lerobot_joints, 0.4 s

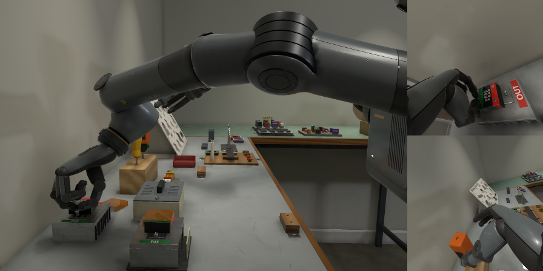R joints 120 77 -109 103 -125 78 -21, 665 -299 1090, 82 4 -58, 5 -100 0, 80, tips 16 -1 124, 28 95 125, 6 95 125, -17 95 121. L joints 104 33 -109 53 -100 67 -106, 737 125 906, 2 17 -98, -87 -48 -10, 0, tips 16 -36 108, 25 -54 109, 6 -44 69, -13 -41 61. Torso joints 556. Base. Camera 418 770 1160, 11 -98 -15, -99 -11 1
{"right_j1.pos": 120.2, "right_j2.pos": 77.5, "right_j3.pos": -109.3, "right_j4.pos": 102.5, "right_j5.pos": -124.7, "right_j6.pos": 77.7, "right_j7.pos": -21.3, "right_grip.pos": 83, "right_thumb_x.pos": 16.4, "right_thumb_y.pos": -1.1, "right_thumb_z.pos": 123.8, "right_index_x.pos": 28.0, "right_index_y.pos": 94.8, "right_index_z.pos": 124.9, "right_middle_x.pos": 5.6, "right_middle_y.pos": 95.3, "right_middle_z.pos": 124.6, "right_ring_x.pos": -16.9, "right_ring_y.pos": 95.1, "right_ring_z.pos": 121.2, "left_j1.pos": 104.0, "left_j2.pos": 32.8, "left_j3.pos": -109.4, "left_j4.pos": 53.4, "left_j5.pos": -100.3, "left_j6.pos": 66.9, "left_j7.pos": -106.2, "left_grip.pos": 0, "left_thumb_x.pos": 16.4, "left_thumb_y.pos": -35.7, "left_thumb_z.pos": 107.9, "left_index_x.pos": 24.5, "left_index_y.pos": -53.9, "left_index_z.pos": 109.5, "left_middle_x.pos": 5.6, "left_middle_y.pos": -43.6, "left_middle_z.pos": 69.5, "left_ring_x.pos": -13.3, "left_ring_y.pos": -41.1, "left_ring_z.pos": 61.4, "t1.pos": 556.4, "forward.pos": 0.0, "left.pos": 0.0, "turn_left.pos": 0.0}

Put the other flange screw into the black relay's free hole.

{"right_j1.pos": 120.2, "right_j2.pos": 77.4, "right_j3.pos": -109.3, "right_j4.pos": 102.5, "right_j5.pos": -124.7, "right_j6.pos": 77.6, "right_j7.pos": -21.3, "right_grip.pos": 83, "right_thumb_x.pos": 16.5, "right_thumb_y.pos": -1.4, "right_thumb_z.pos": 123.8, "right_index_x.pos": 28.1, "right_index_y.pos": 94.0, "right_index_z.pos": 124.8, "right_middle_x.pos": 5.6, "right_middle_y.pos": 95.6, "right_middle_z.pos": 124.6, "right_ring_x.pos": -17.1, "right_ring_y.pos": 95.2, "right_ring_z.pos": 121.2, "left_j1.pos": 103.8, "left_j2.pos": 32.7, "left_j3.pos": -109.5, "left_j4.pos": 53.4, "left_j5.pos": -100.4, "left_j6.pos": 66.9, "left_j7.pos": -106.0, "left_grip.pos": 0, "left_thumb_x.pos": 17.2, "left_thumb_y.pos": -38.9, "left_thumb_z.pos": 106.5, "left_index_x.pos": 24.6, "left_index_y.pos": -51.7, "left_index_z.pos": 107.7, "left_middle_x.pos": 5.6, "left_middle_y.pos": -43.6, "left_middle_z.pos": 69.6, "left_ring_x.pos": -13.2, "left_ring_y.pos": -41.2, "left_ring_z.pos": 61.6, "t1.pos": 556.4, "forward.pos": -0.1, "left.pos": 0.0, "turn_left.pos": 0.0}
